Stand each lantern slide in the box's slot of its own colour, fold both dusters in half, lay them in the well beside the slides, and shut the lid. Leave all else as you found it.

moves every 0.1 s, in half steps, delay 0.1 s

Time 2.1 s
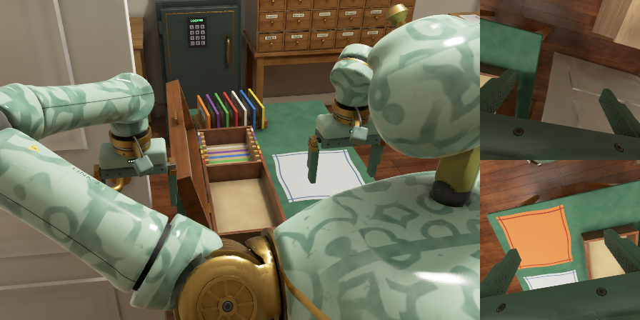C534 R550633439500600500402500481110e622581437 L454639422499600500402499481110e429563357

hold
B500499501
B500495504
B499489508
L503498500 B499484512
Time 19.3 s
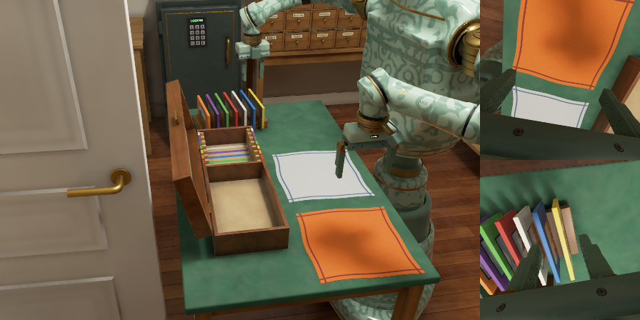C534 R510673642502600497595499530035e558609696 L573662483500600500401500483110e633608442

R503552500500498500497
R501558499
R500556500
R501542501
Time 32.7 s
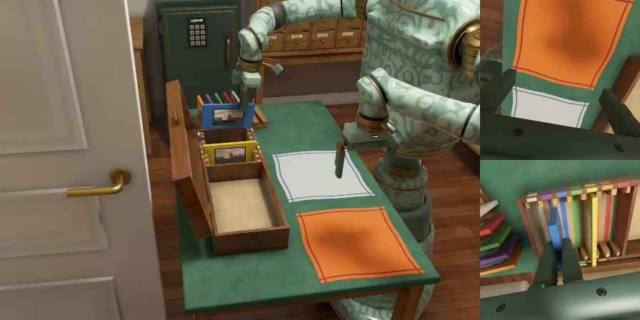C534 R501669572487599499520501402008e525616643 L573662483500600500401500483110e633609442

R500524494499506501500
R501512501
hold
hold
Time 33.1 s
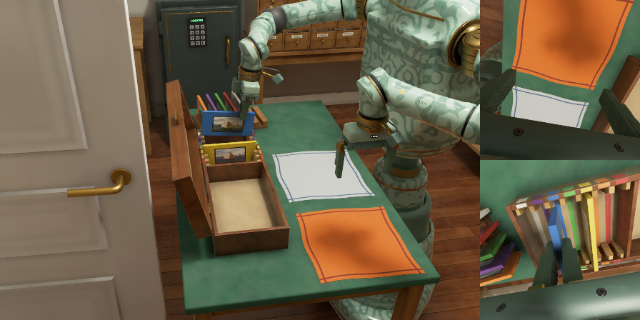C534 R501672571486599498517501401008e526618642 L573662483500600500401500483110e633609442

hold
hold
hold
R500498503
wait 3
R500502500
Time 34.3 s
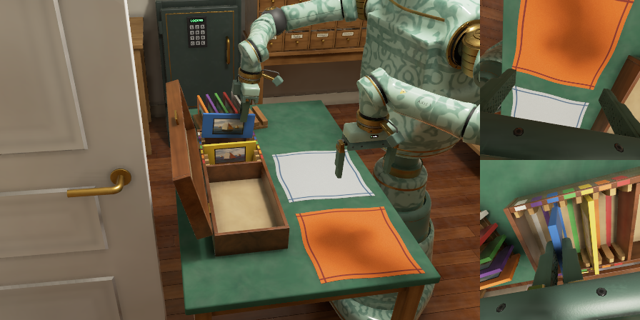C534 R502675571487599498517500401008e526620642 L573662483500600500401500483110e633609442

R507508501501500499500
R504506501501500496500
R500510500501500493500
R497518500501500490500
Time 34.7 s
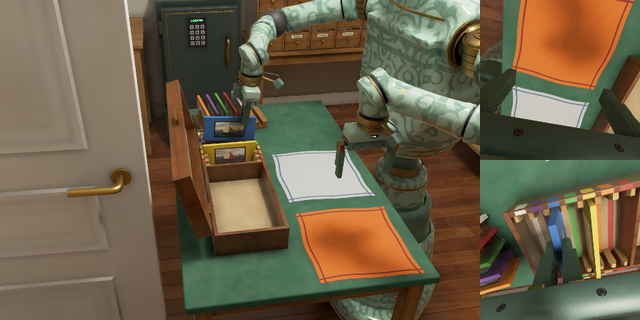C534 R502677571490599499517500401008e526621641 L573662483500600500401500483110e633609442

R496526499501500490500
R494538500501500490500
R494546500501500493500
R493546499501500496500
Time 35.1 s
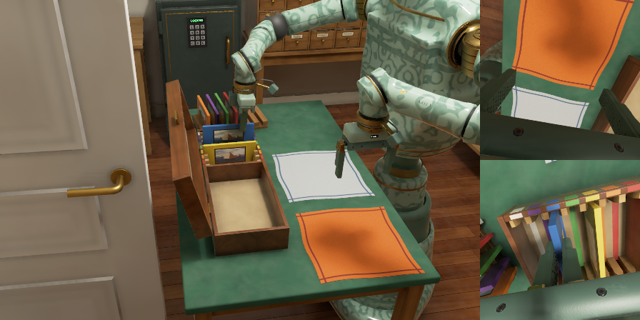C534 R501685571497600500517500401008e527625639 L573662483500600500401500483110e633609442

R494538500
R497522500
hold
hold
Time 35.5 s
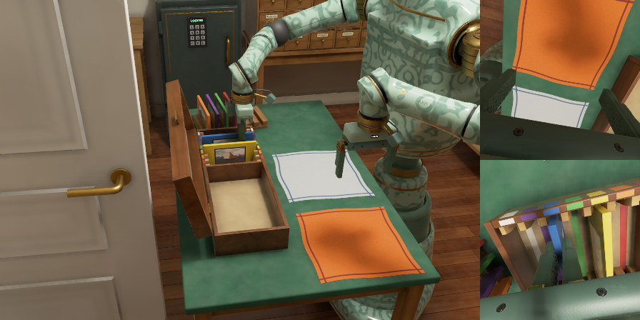C534 R500690571497600500517500401008e528627637 L573662483500600500401500483110e633609442

hold
R497502500500500500511
hold
hold
R500496500
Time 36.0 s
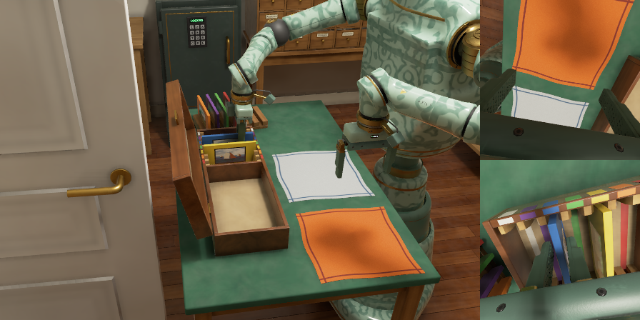C534 R500691571497600500517501401019e528628637 L573662483500600500401500483110e633609442

R503482500
R501466501
R500442506500496500500
R499426516500488500500
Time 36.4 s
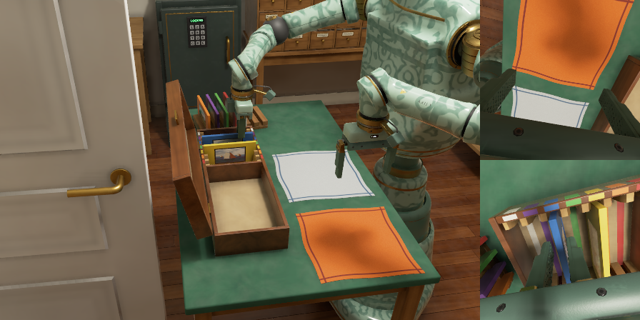C534 R500684571497600500518500402019e527624638 L573662483500600500401500483110e633609442

R498434541500470500500
R496458567500452500500
R494480581500442500500
R493492585500438500500
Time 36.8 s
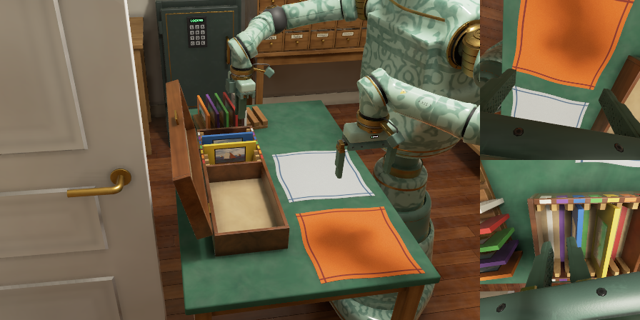C534 R499674583497600499547500412019e528619651 L573662483500600500401500483110e633609442

R493498585500438500500
R494498584500438500503
R494498587501436501500
R494498587501436501500
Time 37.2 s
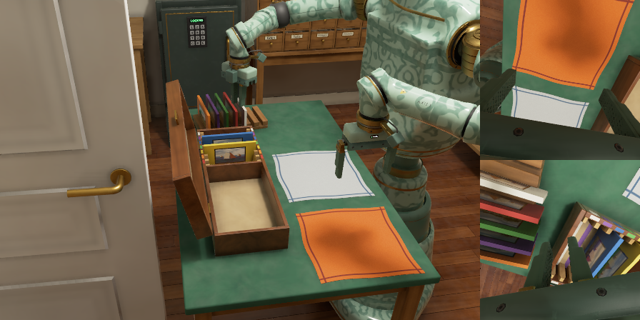C534 R497673601497600497582500442022e534620666 L573662483500600500401500483110e633609442

R494500587500438500500
R494500584500438500500
R494498584500438500500
R494498584501436501500
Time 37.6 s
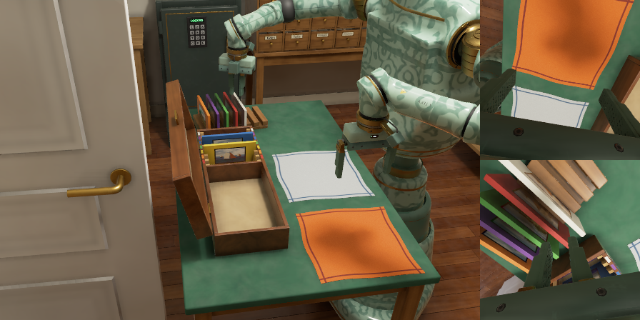C534 R496673619499600496599500485022e541618678 L573662483500600500401500483110e633609442

R494498584501438501500
R495498577500444500500
R496498558500458500500
R498498538501472501500
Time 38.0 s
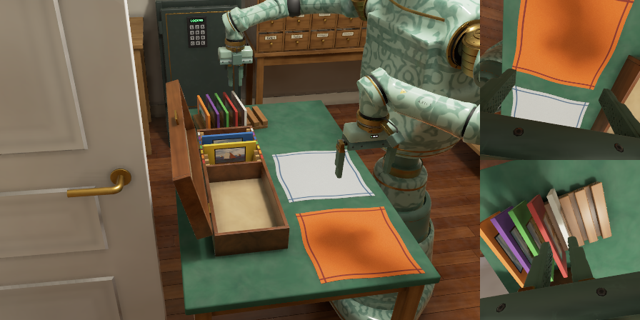C534 R495673635501600496597500524022e547616686 L573662483500600500401500483110e633609442

R498498517501486501500
hold
hold
hold
hold
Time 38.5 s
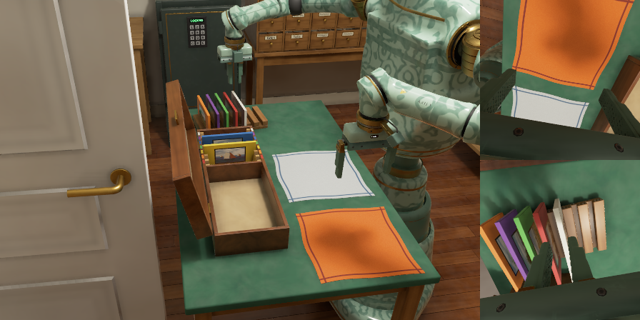C534 R494673637500600496595501530022e548616687 L573662483500600500401500483110e633609442

R503510500501500499500
R503524500
R501542501501500499500
R501554501
R503556500
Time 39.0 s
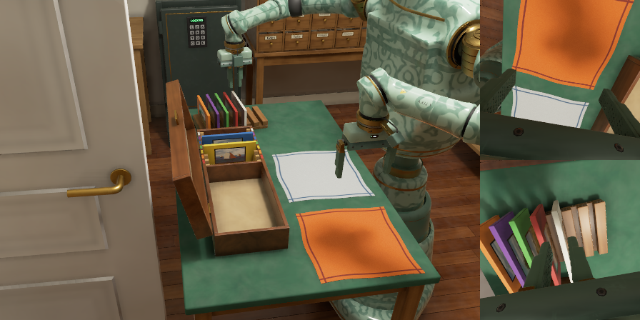C534 R495679637502600497595499530022e548619686 L573662483500600500401500483110e633609442

R501550501500500500500
R501536501
R501522501
R500510500
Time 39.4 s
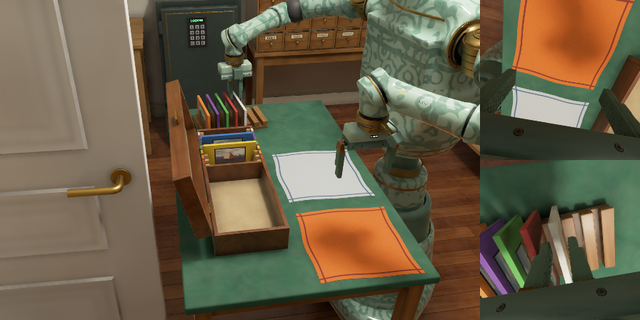C534 R495689637502600497595499530022e548622685 L573662483500600500401500483110e633609442

R501502499500500500478
hold
hold
hold
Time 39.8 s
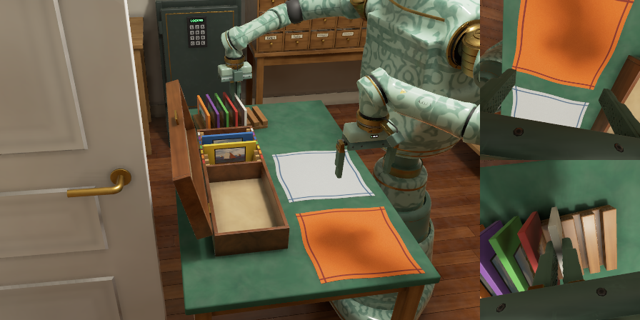C534 R495690637502600498595499530008e548622685 L573662483500600500401500483110e633609442

R501496501
R501484501
R500466500
R500438500
R500414500
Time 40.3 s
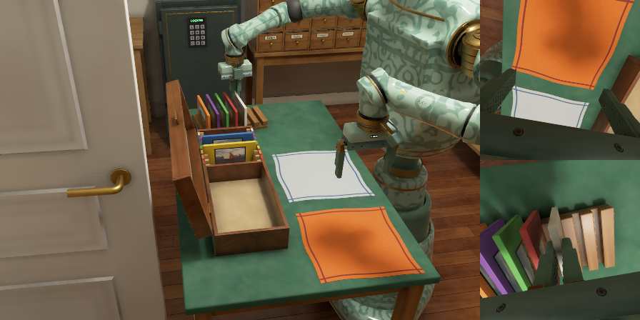C534 R495685637502600497595499530008e548619686 L573662483500600500401500483110e633609442

R501402496500504500500
R502402489500510500500
R504432469499526499500
R505466450497544497500
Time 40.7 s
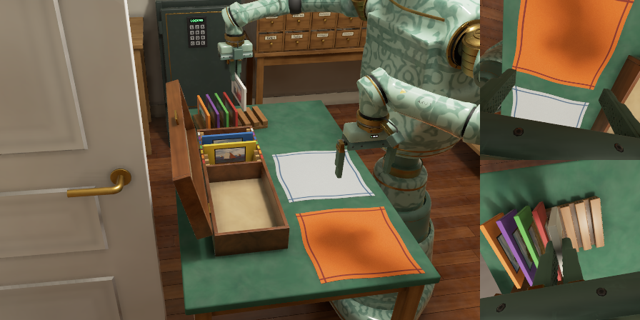C534 R495665636501600497597500525008e546613686 L573662483500600500401500483110e633609442

R504488436496556499500
R504496433494560500500
R507500433494562500500
R508502432496562502500
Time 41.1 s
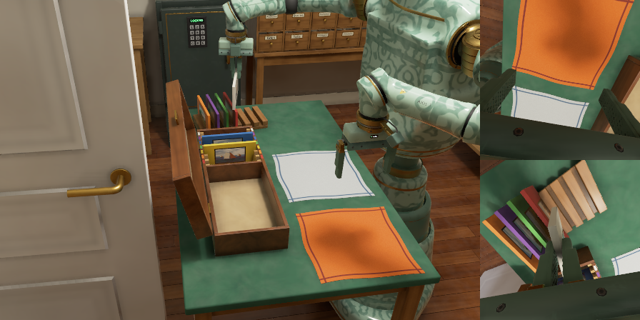C534 R496663622500600494599499484008e541614680 L573662483500600500401500483110e633609442

R507502430496562502500
R505500432496562502500
R504500433496562502500
R507502433497562503500
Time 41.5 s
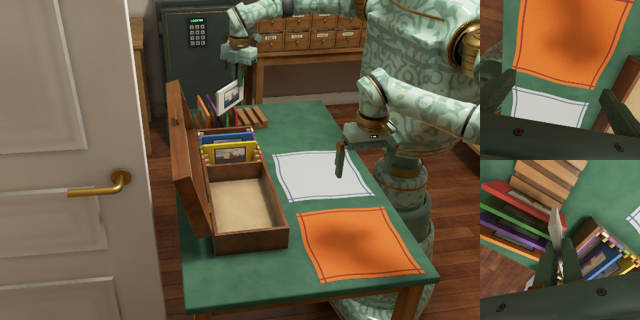C534 R497664608495600493581500442008e536615672 L573662483500600500401500483110e633609442

R507500433497562503500
R507500433497564503500
R505502435497562503500e476504446
R504506439499558504500
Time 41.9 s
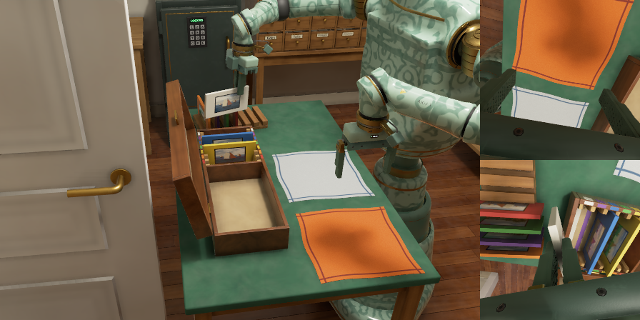C534 R498664594490599495547500412008e530615661 L573662483500600500401500483110e633608442

R505522453499546504500
R506534467497534503500
R503532484499518501500
R501522496
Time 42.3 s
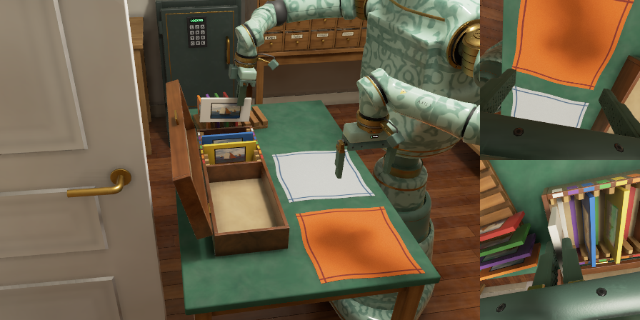C534 R499670584487599498518501402008e528617654 L573662483500600500401500483110e633608442

R500510500
hold
hold
R501504501
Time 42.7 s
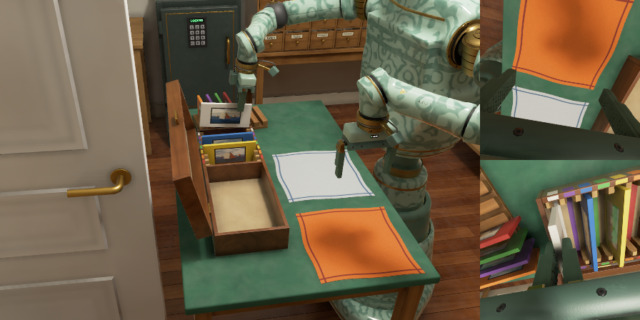C534 R499672584487599498517501401008e528618654 L573662483500600500401500483110e633608442

R501512501
R501516501
R504518501
R507514501
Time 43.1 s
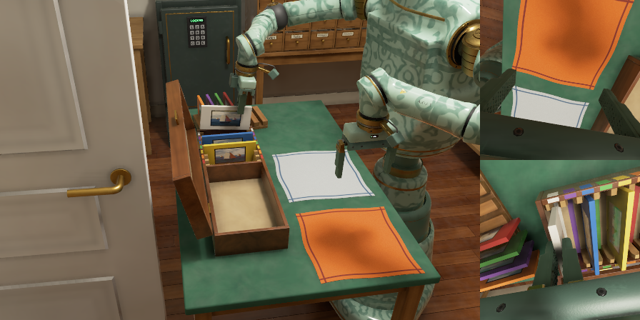C534 R499675584487599498517501401008e529620654 L573662483500600500401500483110e633608442

R509508502499500499500
R504506501501500496500
R500510500501500493500
R499518499501500490500
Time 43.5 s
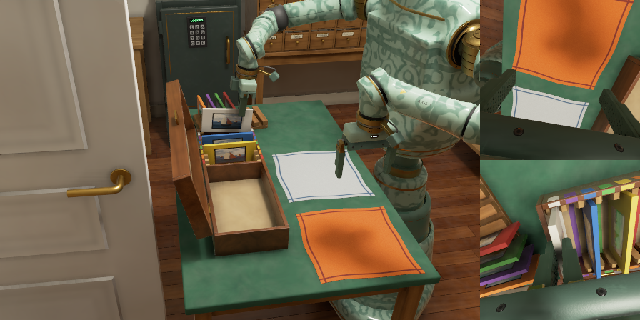C534 R500677584489599499517501401008e529621653 L573662483500600500401500483110e633608442

R496526499501500490500
R496538499501500490500
R493546499501500493500
R493546499501500496500
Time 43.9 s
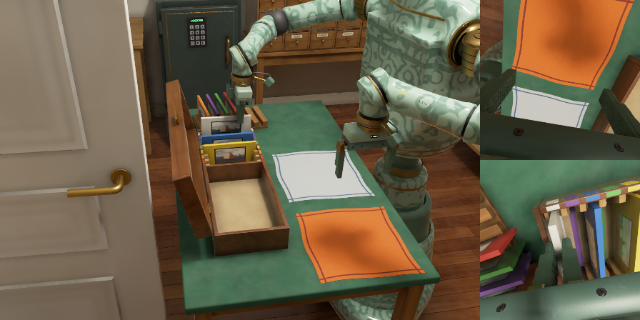C534 R499685584496600500517500401008e529624650 L573662483500600500401500483110e633608442

R494538500
R499522501
hold
hold
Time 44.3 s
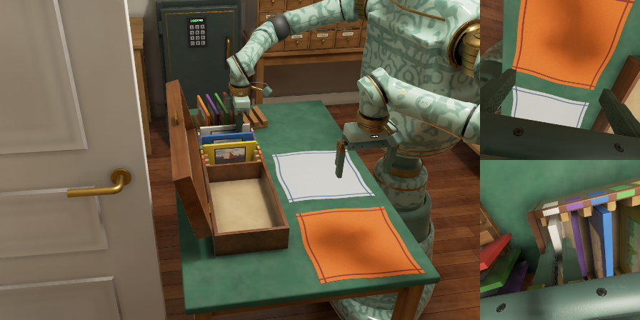C534 R498691584497600500517500401008e530627649 L573662483500600500401500483110e633608442

hold
R497502500500500500511
hold
hold
R501498501
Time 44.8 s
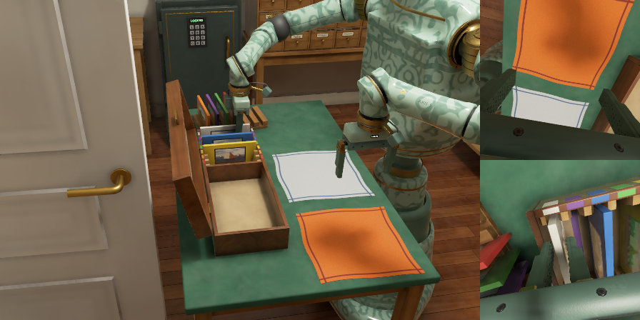C534 R498691584497600500517500401019e530627649 L573662483500600500401500483110e633608442

R501486501
R501468501
R499442504500494500500
R498424511500486500500
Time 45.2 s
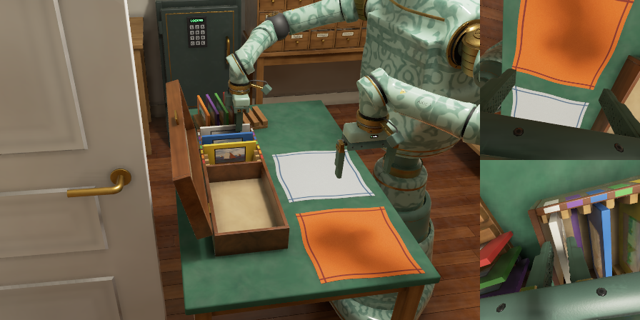C534 R498686584497600500518500402019e529624650 L573662483500600500401500483110e633608442

R494434530500470500500
R491456549500454500500
R489478560500444500500
R487492564500440500500
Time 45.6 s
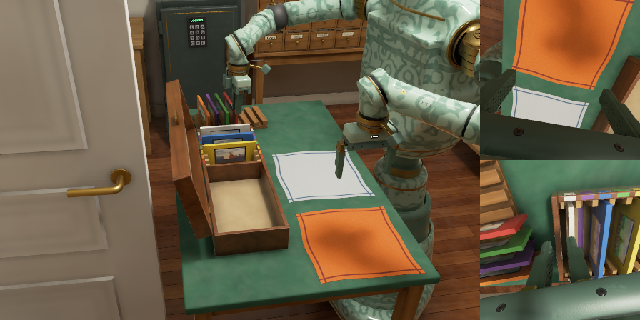C534 R496674592497600499542500409019e530619658 L573662483500600500401500483110e633608442

R486498566500438500500
R485498564500438500503
R486498566501436501500
R486498566501436501500
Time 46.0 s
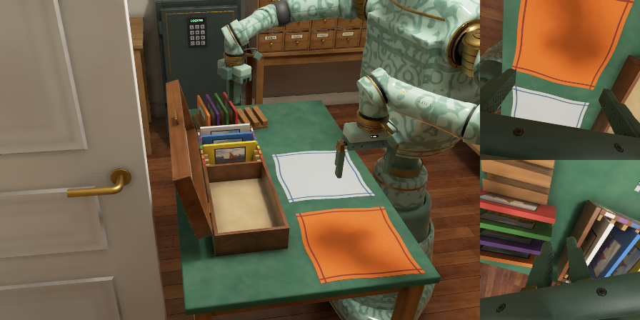C534 R493674605498600497578500437022e535619668 L573662483500600500401500483110e633608442

R489498566500436500500
R487498564500438500500
R486498566501438501500
R487498564501438501500
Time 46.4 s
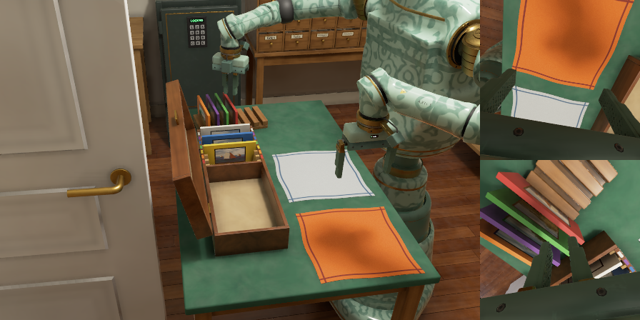C534 R490673619499600496598500479022e539619676 L573662483500600500401500483110e633608442

R487498564500438500500
R489498560500442500500
R491498546501456501500
R494498527501472501500
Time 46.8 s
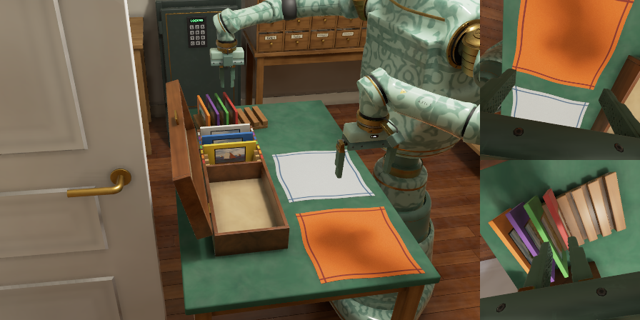C534 R487673632501600496598500522022e543618681 L573662483500600500401500483110e633608442

R498498511500486500500
hold
hold
hold
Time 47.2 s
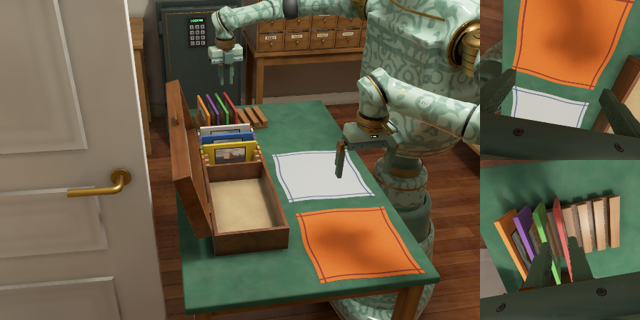C534 R487673634501600497595500531022e543618681 L573662483500600500401500483110e633608442

hold
hold
R501500499
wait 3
R501510501
R501522501501500499500
R500540503
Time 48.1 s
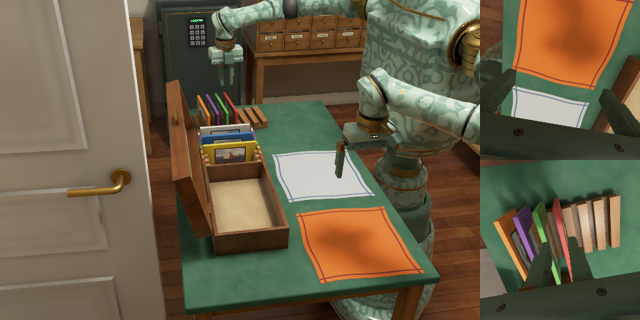C534 R487674634501600497595500531022e543619681 L573662483500600500401500483110e633608442

R502554504
R503558503
R501552501501502501500
R500536500
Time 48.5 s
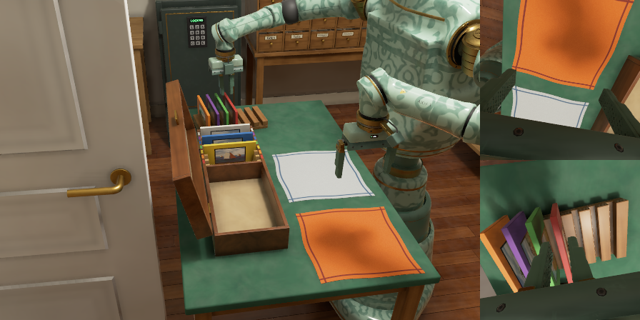C534 R487685635502600497595499531022e544623679 L573662483500600500401500483110e633608442

R500522500500500500500
R501510501
R501502501500500500478
R500498500
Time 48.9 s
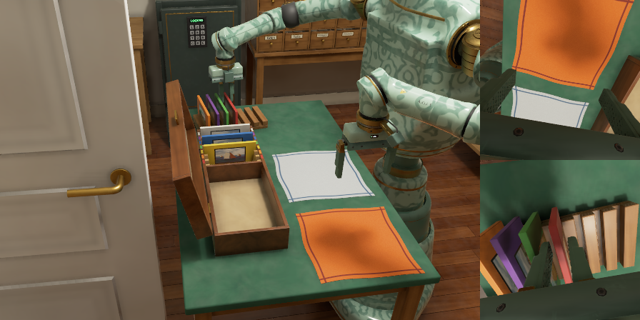C534 R487690635502600498595499530022e544625679 L573662483500600500401500483110e633608442

hold
hold
R501496499
R501484499
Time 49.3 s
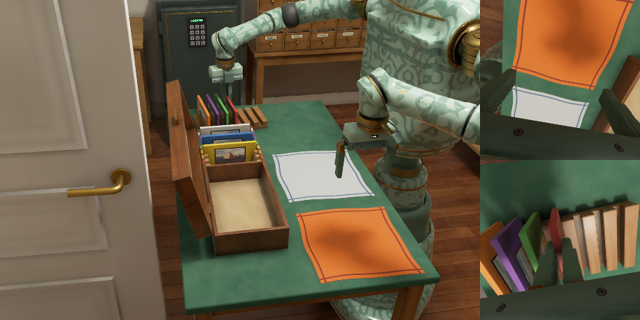C534 R487690635502600498595499530008e544625678 L573662483500600500401500483110e633608442

R501466501
R501438501
R500412500
R503400494500502500500
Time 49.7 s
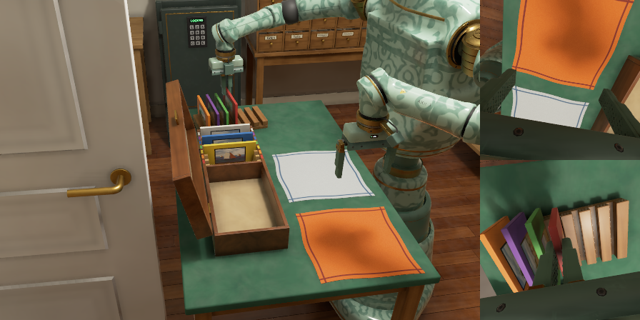C534 R487678635501600498595499530008e543620680 L573662483500600500401500483110e633608442

R505402483499508499500
R512430448499528499500
R518466411496548499500
R523490388496558499500
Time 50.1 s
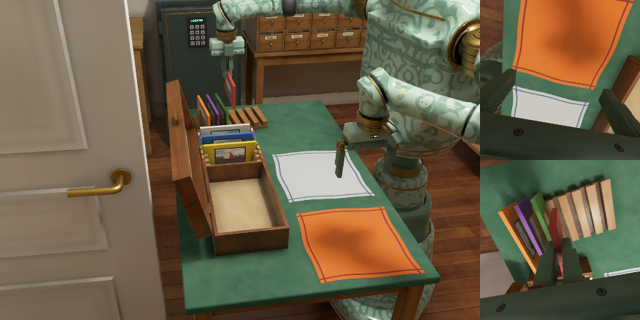C534 R489663625501600496599500511008e539615678 L573662483500600500401500483110e633608442

R524498384496560499500
R524502384496562502500
R524502384496562502500
R526500383496564502500
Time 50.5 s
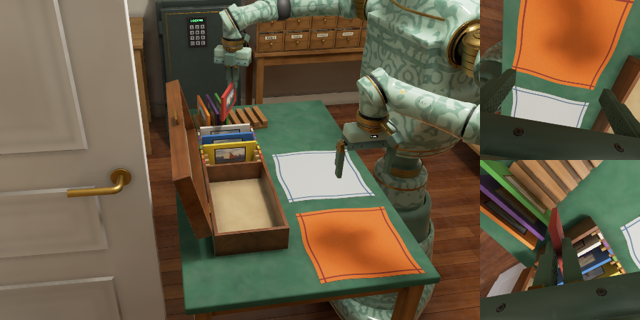C534 R494664600498600494594500467008e532615665 L573662483500600500401500483110e633608442

R524500384496564502500
R523502386494562503500e473504416
R524502387494562503500e476502411
R524500387496562504500e480494403
